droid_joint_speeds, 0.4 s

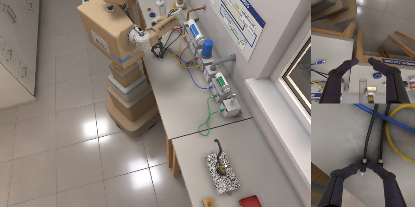R joints 96 6 -124 114 -57 -5 -99, 263 -126 14, -7 -1 -100, 40 -92 -2, 7, tips 0 -10 144, 0 14 145. L joints 124 28 -138 144 -50 -23 87, 317 244 125, 31 -4 -95, 25 97 4, 24, tips 0 21 146, 0 -19 146. Torso joints 500. Base. Camera -566 -1097 1328, 32 42 -85, 73 -69 -6

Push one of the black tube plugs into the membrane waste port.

[0.07, 0.03, 0.04, 0.06, -0.03, 0.05, 0.03, 1.00, 0.000, 0.000, 0.000, 0.000, 0.002, 0.002, 0.00, 0.00, 0.00, 0.01, 0.00, 0.00, 0.01, 0.81, 0.000, 0.000, 0.000, 0.000, 0.000, 0.000, 0.000, 0.000, 0.000, 0.000]
